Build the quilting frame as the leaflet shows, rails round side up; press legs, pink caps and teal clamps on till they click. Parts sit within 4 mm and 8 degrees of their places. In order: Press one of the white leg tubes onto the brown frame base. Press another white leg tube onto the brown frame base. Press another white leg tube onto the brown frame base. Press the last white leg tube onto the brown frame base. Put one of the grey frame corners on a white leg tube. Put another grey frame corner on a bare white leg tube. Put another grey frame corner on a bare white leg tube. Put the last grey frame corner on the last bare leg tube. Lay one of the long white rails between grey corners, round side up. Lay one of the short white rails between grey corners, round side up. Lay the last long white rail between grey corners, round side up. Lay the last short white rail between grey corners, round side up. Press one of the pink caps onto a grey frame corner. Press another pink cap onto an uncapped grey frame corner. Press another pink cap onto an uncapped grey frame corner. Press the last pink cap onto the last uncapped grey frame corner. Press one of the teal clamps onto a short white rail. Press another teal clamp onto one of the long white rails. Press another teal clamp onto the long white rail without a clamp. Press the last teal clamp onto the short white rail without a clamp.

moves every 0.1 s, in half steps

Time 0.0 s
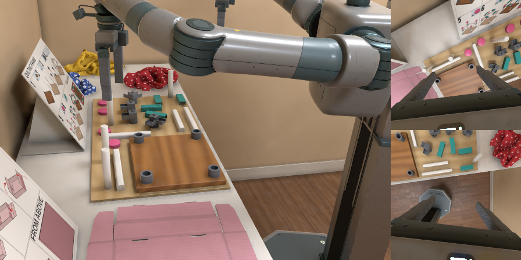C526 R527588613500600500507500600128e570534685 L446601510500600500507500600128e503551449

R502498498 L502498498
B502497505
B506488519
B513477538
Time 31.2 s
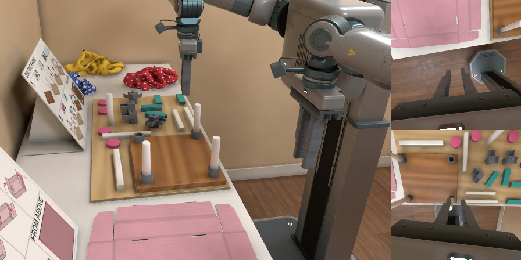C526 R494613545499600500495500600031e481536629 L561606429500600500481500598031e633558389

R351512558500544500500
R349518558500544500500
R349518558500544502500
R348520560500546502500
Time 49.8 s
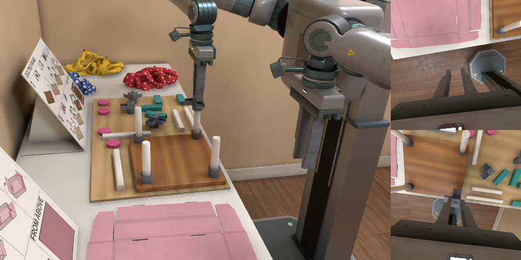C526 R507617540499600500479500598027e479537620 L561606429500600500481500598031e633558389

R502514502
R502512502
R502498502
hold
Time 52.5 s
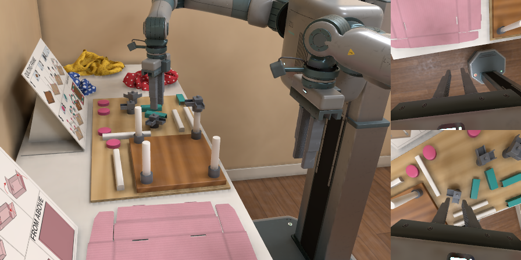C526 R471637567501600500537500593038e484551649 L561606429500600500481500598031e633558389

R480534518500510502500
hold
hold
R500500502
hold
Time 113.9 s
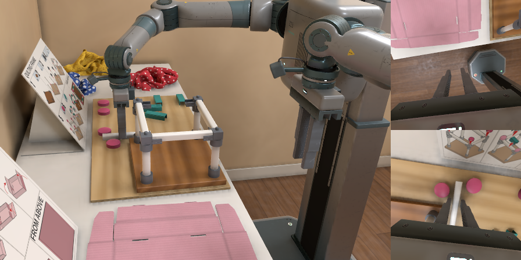C526 R445655544500600500479500598030e477567621 L560606429500600500481500598031e633558389

hold
hold
hold
R502498502498500502470
hold
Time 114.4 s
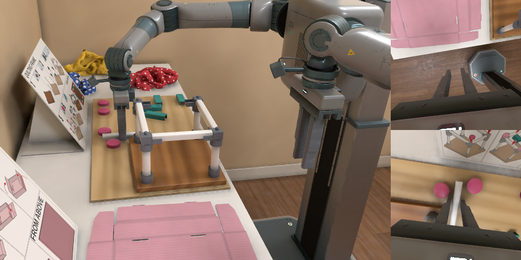C526 R445656544500600500479500598030e477568621 L561606429500600500481500598031e633558389

hold
R502498502500500500500
hold
hold
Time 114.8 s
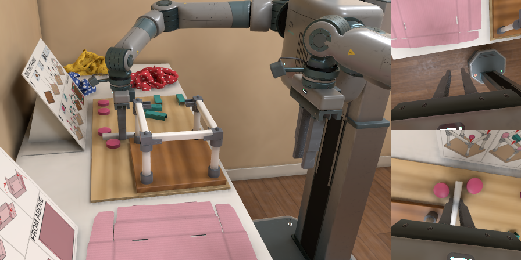C526 R445656544500600500479500598019e477568621 L561606429500600500481500598031e633558389

R502472502
R502442502
R502400502e500440504 Le494500499
R502372502
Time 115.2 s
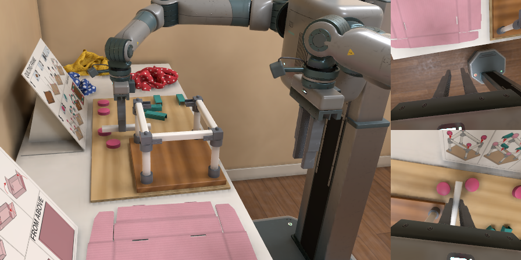C526 R445645544499600500479500598019e477564622 L560606429500600500481500598031e633558389

R502352502
R506346501
R522348498
R545360491500500500500
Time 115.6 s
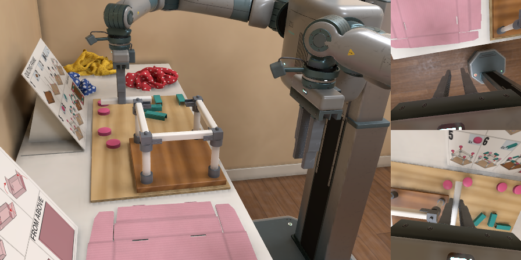C526 R446623544499600499479500598019e478549623 L561606429500600500481500598031e633558389

R581394481500500504500e510432499
R612432474499498506500e510446501
R628468470499498506500e507462495
R628490470499500506500
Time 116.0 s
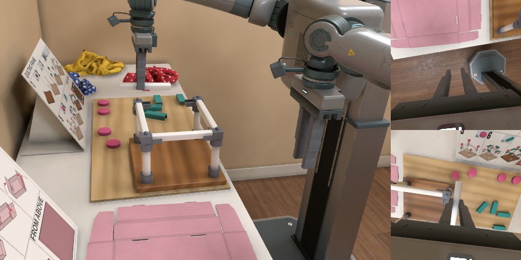C526 R464609539495600499479500598019e479539624 L561606429500600500481500598031e633558389

R612504474498500504500
R591512478
R562516487498500502500
R537518492
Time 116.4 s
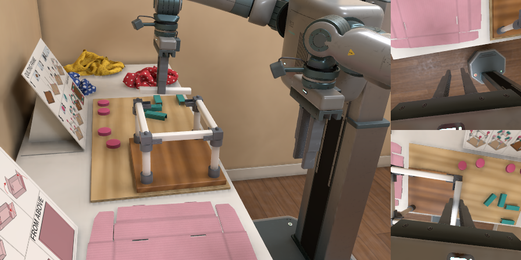C526 R478611535493600498479500598019e479537622 L561606429500600500481500598031e633558389

R518512498500500500500
hold
hold
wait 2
R502502502
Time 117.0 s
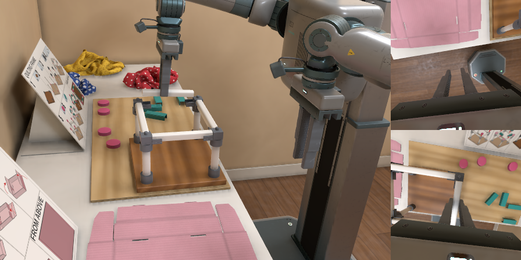C526 R480612535493600499479500598019e479538621 L561606429500600500481500598031e633558389

R502508502
R502512502
R502512502
R504510502
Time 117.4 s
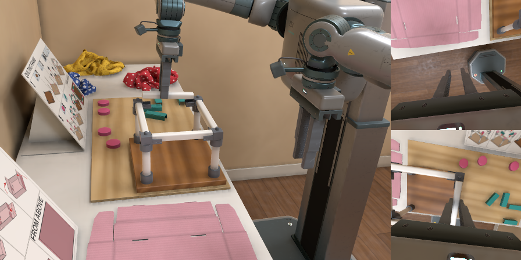C526 R480614535493600499479500598019e479539621 L561606429500600500481500598031e633558389

R506508503
R508508503500502498500
R506508503501502494500
R504510502501500492500
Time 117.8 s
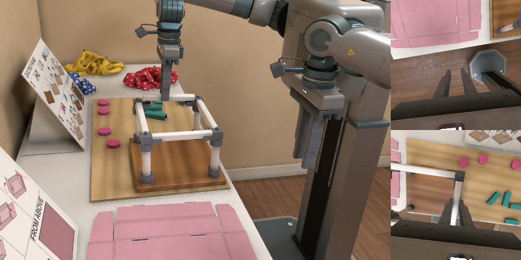C526 R480616535495600499480500598019e479540620 L561606429500600500481500598031e633558389

R502512502501500492500
R500512502501500494500
R500512502501500494500
R500512502
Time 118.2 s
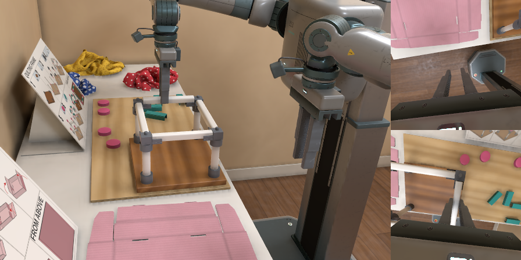C526 R480618535499600500479500598019e478543620 L561606429500600500481500598031e633558389

R502512502
R502512502
R502512502500500500500
R502512502
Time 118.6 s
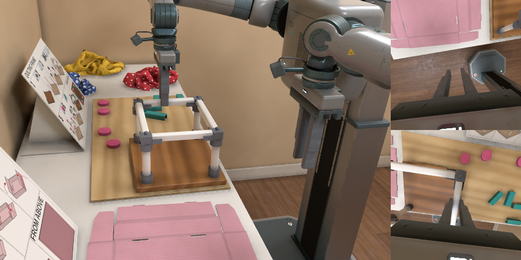C526 R480620535500600500479500598019e478544620 L561606429500600500481500598031e633558389

R502514502500500500500
R502498502
hold
hold
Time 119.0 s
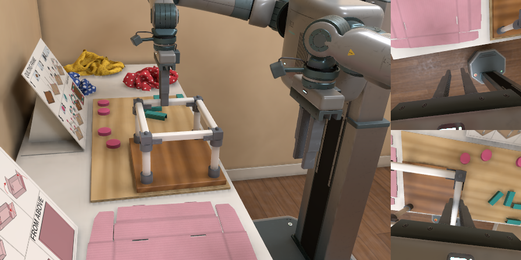C526 R480620535500600500479500598019e478544620 L560606429500600500481500598031e633558389

hold
hold
hold
R502498502500500500510
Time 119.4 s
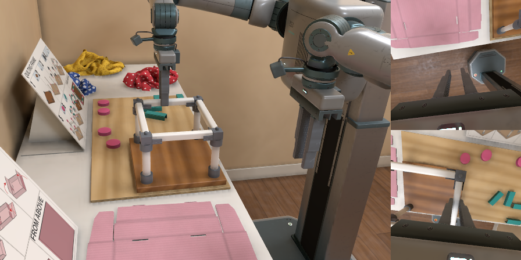C526 R480620535500600500479500598019e478544620 L561606429500600500481500598031e633558389

hold
hold
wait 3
R500474504
R495448509
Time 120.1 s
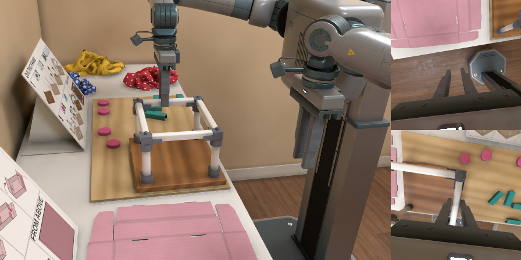C526 R480619535500600500479500598029e478544620 L561606429500600500481500598031e633558389

R470432531
R447440557500500500527
R420482582
R409524594
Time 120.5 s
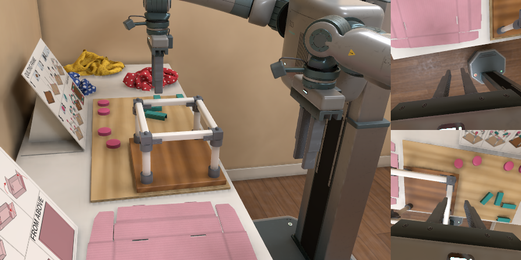C526 R473610542500600500479500598056e480540627 L561606429500600500481500598031e633558389

R402558600500502500500e508542575
R400568600e509544567
R403570598e509544559
R403568598e510544553
